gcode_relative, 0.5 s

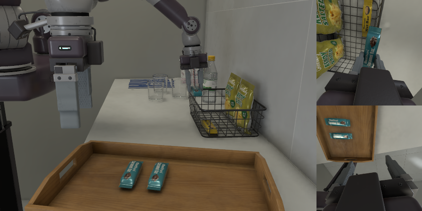R 292 -461 224, 0 0 -100, 0 -100 0, 94. L 593 102 130, 9 -6 -99, -99 4 -10, 33. Camera 404 -930 369, 5 96 -28, 100 -5 0

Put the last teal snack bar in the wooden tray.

T1 G91 G1 X0.1 Y0.0 Z0.0
T2 G91 G1 X-70.5 Y-93.2 Z8.2 A0.0 B0.0 C-2.4 S27.1
